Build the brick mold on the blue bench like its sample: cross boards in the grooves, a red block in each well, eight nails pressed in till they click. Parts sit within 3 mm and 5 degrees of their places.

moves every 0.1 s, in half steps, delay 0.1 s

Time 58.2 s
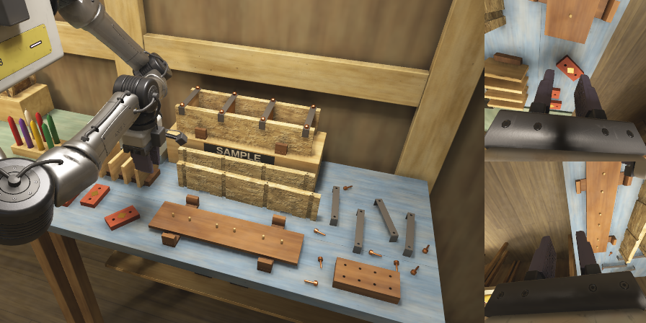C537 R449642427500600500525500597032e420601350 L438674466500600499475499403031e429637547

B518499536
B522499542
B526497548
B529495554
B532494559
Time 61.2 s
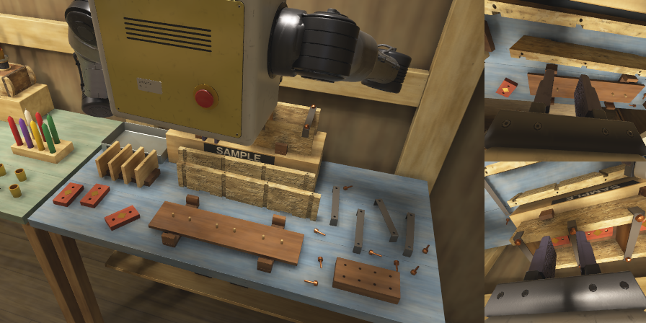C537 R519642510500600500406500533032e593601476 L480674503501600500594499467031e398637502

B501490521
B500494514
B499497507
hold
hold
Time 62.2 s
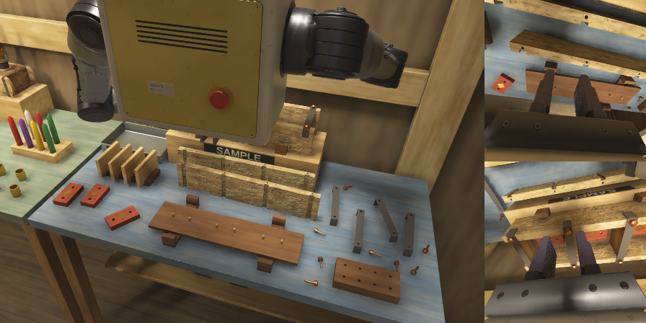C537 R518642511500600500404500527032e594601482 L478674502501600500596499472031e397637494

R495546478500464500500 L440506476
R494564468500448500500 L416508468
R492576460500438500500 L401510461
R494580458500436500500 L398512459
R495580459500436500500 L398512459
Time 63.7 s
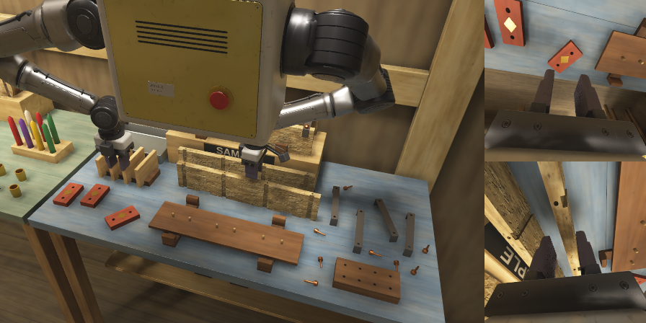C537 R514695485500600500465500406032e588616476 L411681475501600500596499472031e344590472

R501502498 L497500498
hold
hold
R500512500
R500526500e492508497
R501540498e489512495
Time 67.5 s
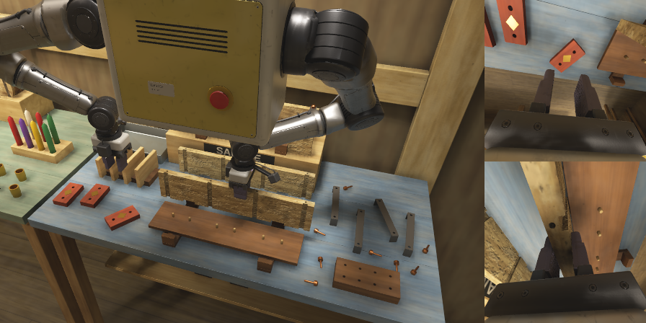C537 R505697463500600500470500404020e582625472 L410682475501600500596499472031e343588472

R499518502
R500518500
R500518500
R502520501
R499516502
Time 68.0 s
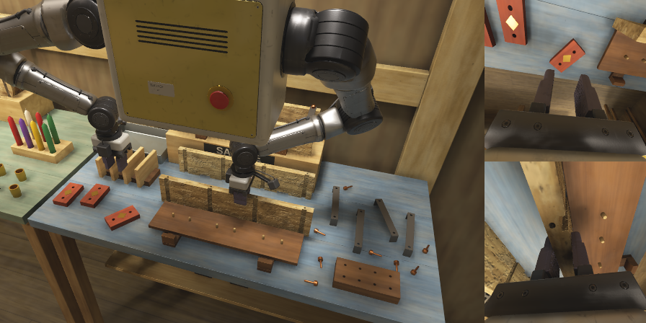C537 R504703463500600500470500404020e581627470 L410682475501600500596499472031e343588472

R500512500e492502502
R500506500
hold
hold
R499504502500500500510 L508504514503500499468
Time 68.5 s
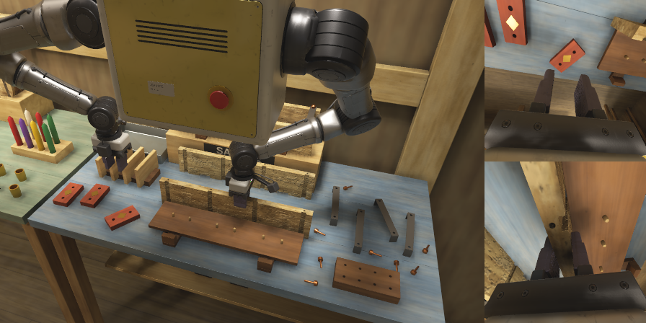C537 R504705463500600500470500405020e580628470 L410682475501600500596499472031e343588472

R501500503500500500509 L518508531504500498500
R501486503 L536516556504500493500
R502464501 L549522576508502488500
R502432501 L558526591509502486500e528552523
R508416503 L560528592510502488500e533556526
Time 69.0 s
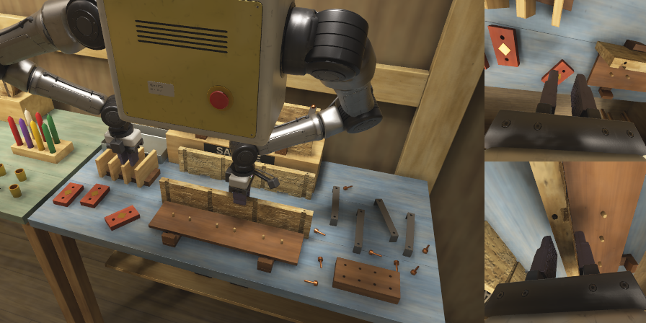C537 R505700463500600500470500404029e581627471 L418686488507600504596495471017e346595474

R530428512504500500500 L560526595510502488500e536556525
R559456523507500500471 L560526595511502486500e541554526
R587488534509500501500 L561528594510502485500
R604506542512498500500 L559526590509502486500
R612512543513498501500 L553522581509502489500
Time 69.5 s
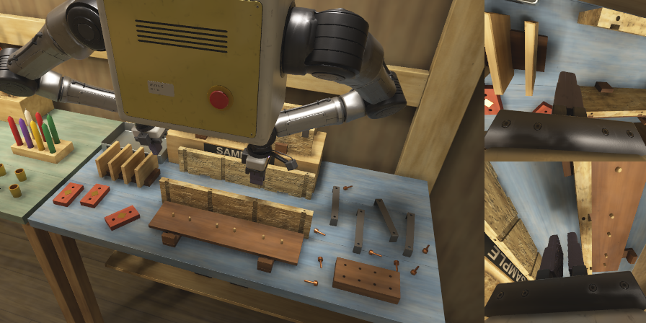C537 R519688469499600506471505405007e594616472 L435693514520597513594485469000e356610481

R611512545515498502500e584444454 L543518567508504491500
R611514545513500501500e572446453 L528514546504502493500
R612514547513500501500e565448449 L518508528503500495500
R613514546512500503500e558452447 L507504511
R610512544512500503500e548458450
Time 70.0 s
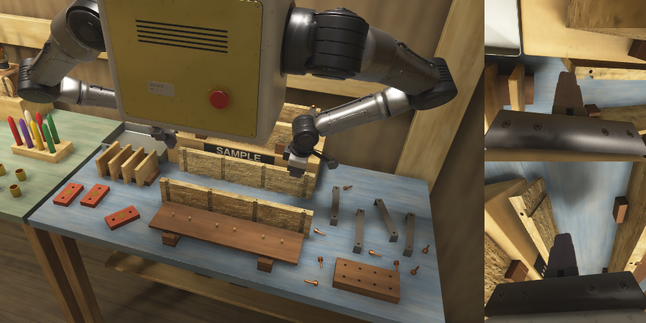C537 R549691482497598518471517406000e615602459 L444697528526595517592480467000e365618486

R597514541513500501500e536468459 L499500502
R581516533511500502500
R553518522506500502500
R527518510
R507512504
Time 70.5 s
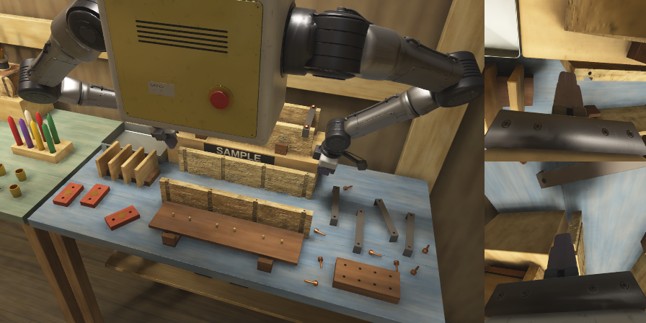C537 R571696490496596527471524407000e624594449 L444697528526595517592480466000e365618486

hold
R500500500
hold
R500502500 L500502500
R497514501 L498514499
R497528501 L497526498
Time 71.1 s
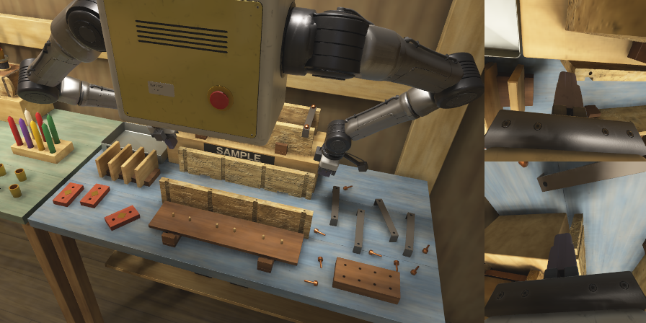C537 R571697491496596527471524407000e623595449 L444698528526595517592481466000e366619486

R497538501 L497536498
R499540502503500499500 L500542500
R499536502 L504538500
R497528501500500500500 L504528498
R492516502 L508514498
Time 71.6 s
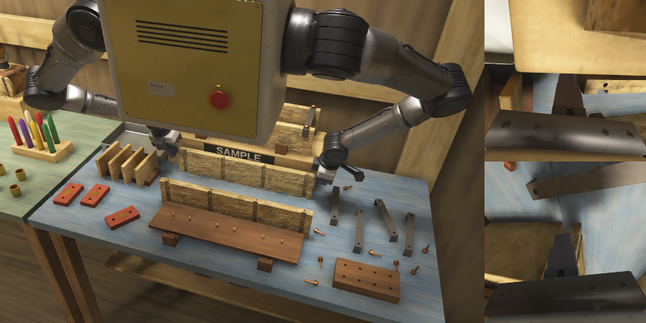C537 R571707491496596528471525408000e620601450 L444707527526595517592480466000e369623485

R488506504 L511506498
R488500504 L514500497
R485500505 L514500497
R483498504 L515500495501502498500
L515498495
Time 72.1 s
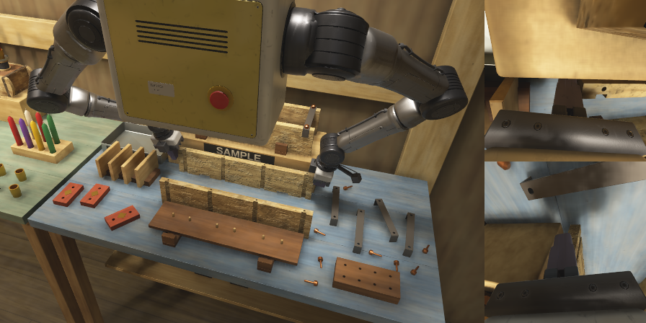C537 R569709491498596527471525408000e618604451 L445709527525595518593482467000e371625485

R484494506 L515496495499502497500
R484490506 L515492495
R483490501 L514490492
R483492496 L515490488
R481494493 L514494485
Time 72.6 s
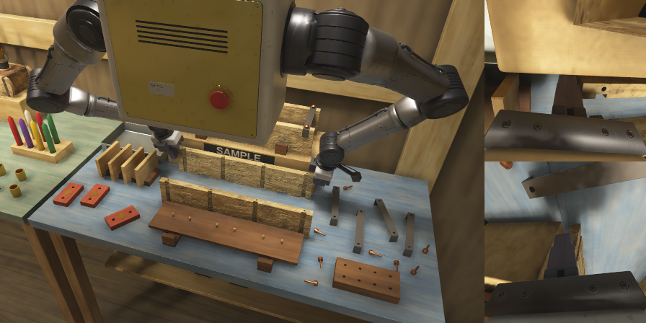C537 R569707491498596527471525408000e619603451 L445708527524595518593483467000e370625485

R482496491 L513496483
R484500492 L513500483
R483504494 L515502484
R483506496e494504506 L516504489
R486506500 L516504494
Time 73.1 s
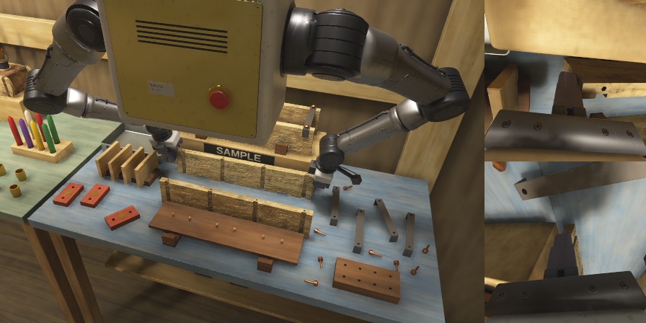C537 R568708488498596527471525408000e619604449 L444708524524595518593483467000e369625483

R493502503 L509502496
R500502500 L504500500
R506500499 L497498501
R511496498 L492494502
R514482497 L488482504
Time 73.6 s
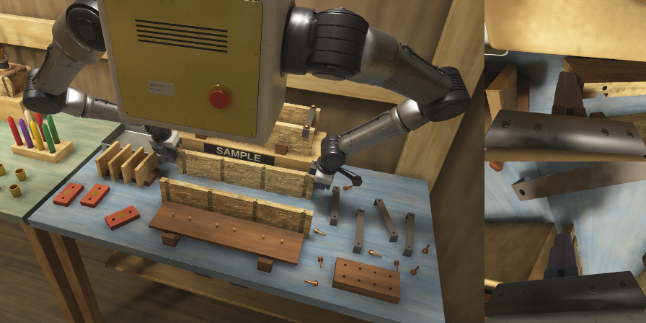C537 R569708487496596527471525408000e619603449 L444708524526595517592481466000e369624483

R512468496 L488468504
R509450496 L491450504
R505442496 L493442503
R503462499 L499462502
L500488500
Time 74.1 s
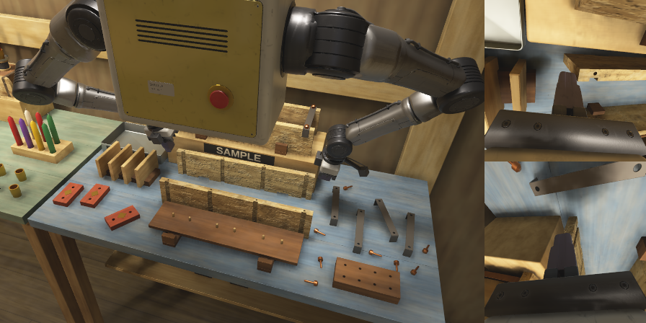C537 R571697487496596528471525408000e624596446 L441697525526595518592481466000e364618484

R500500500
hold
R499498497500500500527 L500498500
R501494484498500499500 L500484500e495488508
R503490466496500500500 L500470500
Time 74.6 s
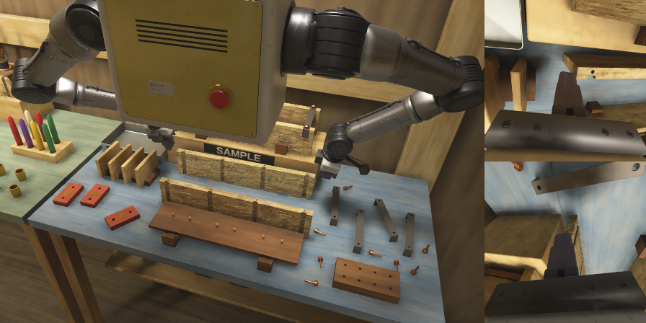C537 R571696486496596527471525408000e625595445 L442696525526595517592481466000e363617484

R504480438491500499500e519492451 L500466500
R507470414488500497500 L501472498
R507464396487498499500e527480425 L499484497
R507462396487498499500e526478415
R508462391485500498500
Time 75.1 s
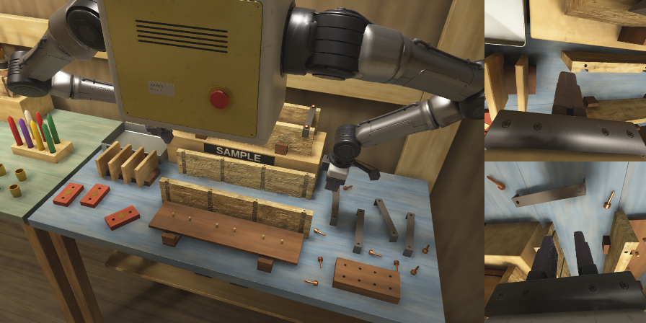C537 R573689465497598518472517405027e630592432 L441690525526595517592481466000e361613486

R508462391485500498500
R507464393485498498500e511472415
R507468393485500498500
R505480403487500499500
R504496422489500498500
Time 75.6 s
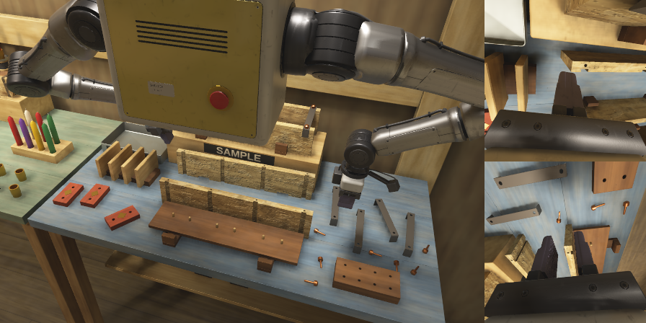C537 R575679436500600504473504404027e634584409 L441690524526595517592481466000e361613486

R504510453494500498500e496500476
R502518478e496508491
R500514493
hold
hold
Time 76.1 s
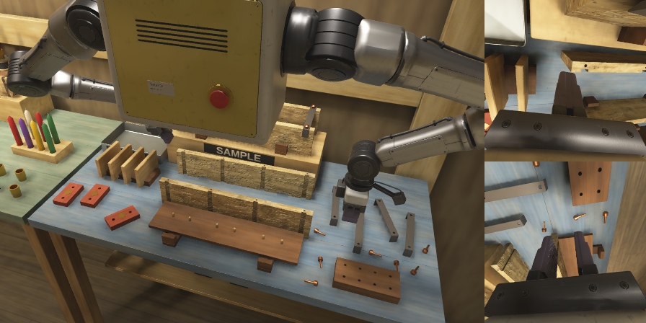C537 R575682427500600501473501404027e634583403 L441690525526595517592481466000e361613486

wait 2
B500499500
B500490499
R502500501 B500475497
L508502498 B500462495
B499457494
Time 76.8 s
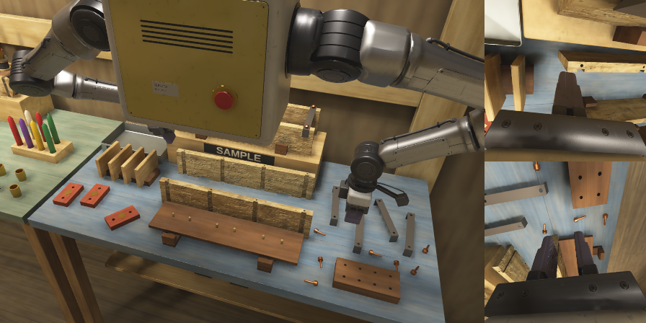C537 R579682426500600501472501404027e638584401 L445689524526595517592481466000e366613485

B499461495
B500476497
hold
hold
hold
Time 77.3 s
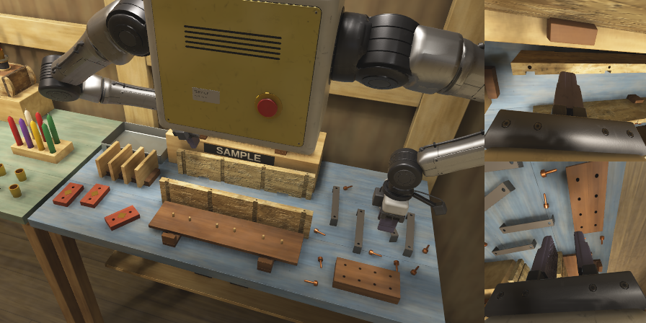C537 R596681419500600501471501404027e653583394 L464690519527595517591481464000e382613482

hold
hold
hold
L500484500
L503468499
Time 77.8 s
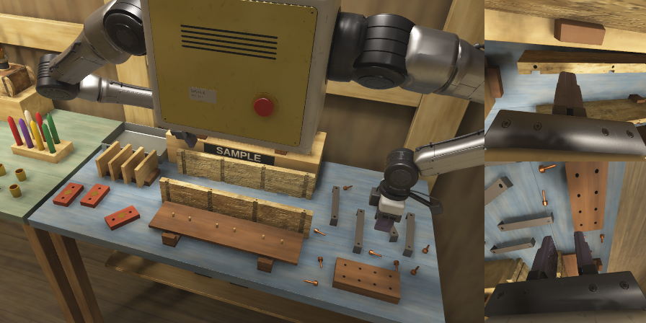C537 R594682420500600501471501404027e652583394 L462690520526595517591481464000e381613482

L505448499499506502500
L514440497498516503531
L529454494497534505500
L545476488497552510500
L554490484497560512500
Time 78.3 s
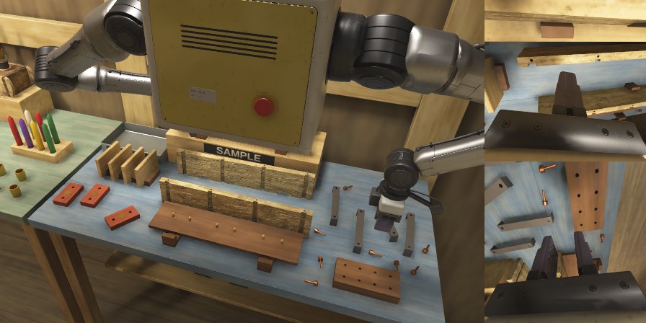C537 R594682420500600501471501404027e652583394 L466678519526596512586483453000e381609485

L556494485496562514500
L555496487498564515500
L553496486501564514500
L553494486502564513500
L555494487503564514500
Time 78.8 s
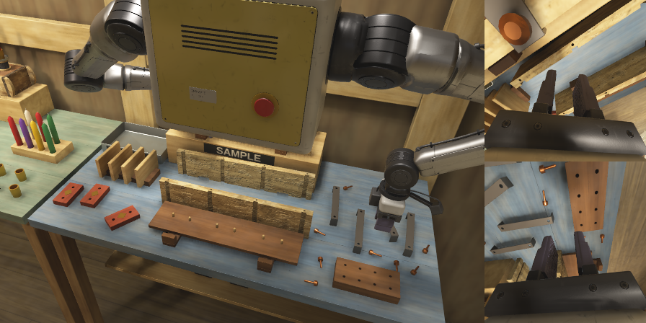C537 R595682420500600501471501404027e652584394 L481676514516599498547490412031e395615497

L554496488506564513500
L553496490507562511500
L548500490506558509500e563502536
L543512491506552509500
L529540494506536506500
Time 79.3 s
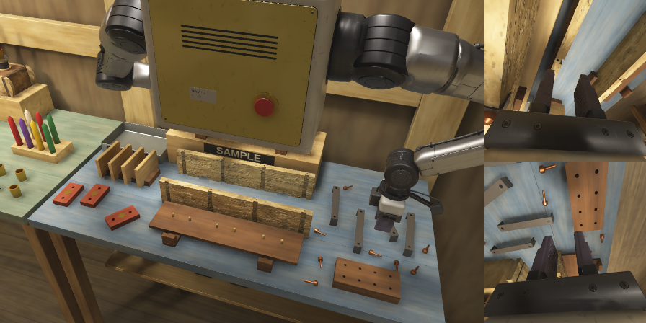C537 R595682420500600501471501404027e652583394 L495675511503600497491498400031e412618507

L516566496503520502500
L505576496
L501572498
L500554500
L500532500
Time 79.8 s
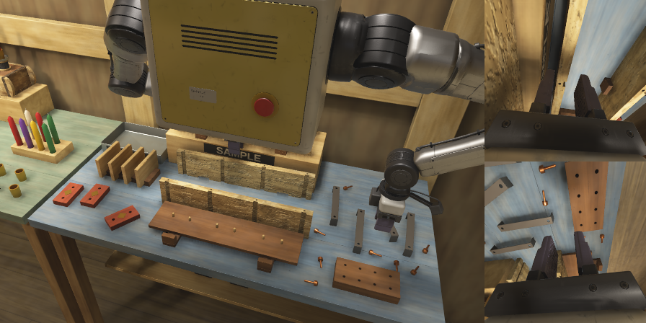C537 R595682420500600501471501404027e652583394 L499691510500600500473500404031e420624506

L499514502
hold
L500500500
hold
L500502500
L500512500
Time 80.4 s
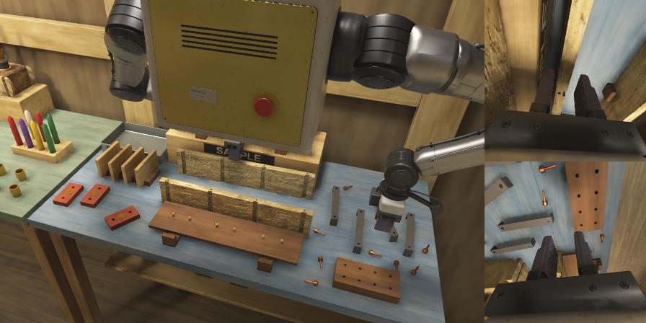C537 R595682420500600501471501404027e652583394 L499695511500600500473500404031e421626505

L501524498
L501538498
L500546500
L500538500
L500526500
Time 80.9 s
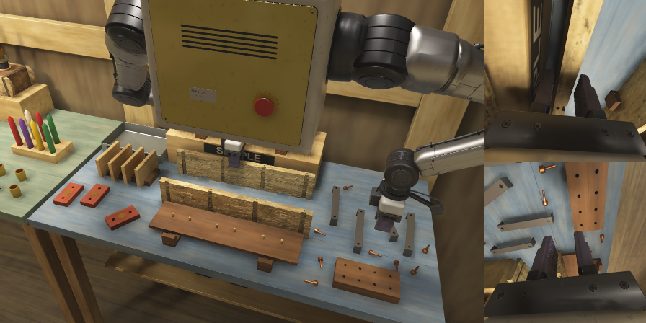C537 R595682420500600501471501404027e652583394 L499704510500600500473500404031e423628503

hold
L500504500
hold
hold
L500498500500500500469
hold
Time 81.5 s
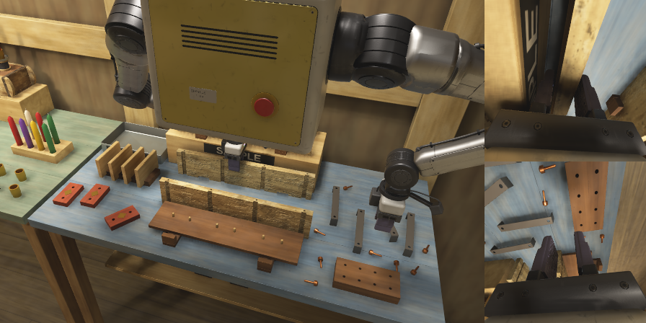C537 R595682420500600501471501404027e652583394 L499706510500600500473500404031e424630502

hold
hold
hold
hold
L500498500
L500484500
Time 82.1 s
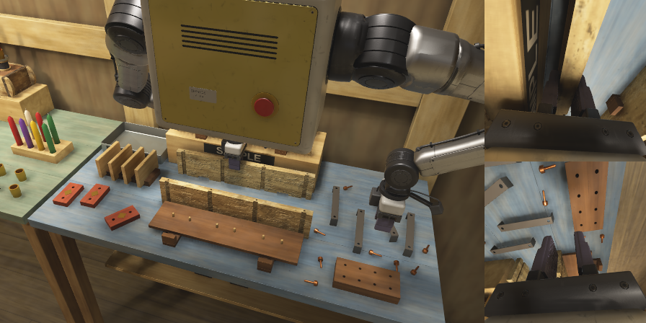C537 R595682420500600501471501404027e652583394 L499706510500600500473500404020e424629502

L500464500
L501430503
L502400501
L500388488e477462526
L496392472501496498500e479468520
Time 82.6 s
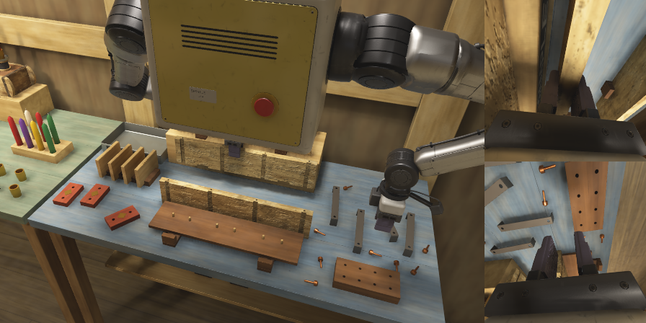C537 R595682419500600501471501404027e652583394 L499690510499600500473500404020e421625505

L492410444501492498500e478484505
L488432416498490499500e485502491
L486458396498488499500e489518477
L485480390498486499500e492530467
L485494386498486499500e497540458
